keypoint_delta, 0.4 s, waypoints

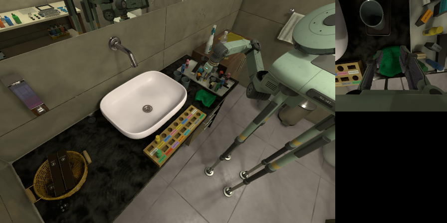R 313 706 886, -14 98 15, 75 0 66, 44. Base. Camera 864, 6 78 62, 100 -7 0

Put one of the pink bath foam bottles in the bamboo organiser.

R618506593501499503503499500 B500500500
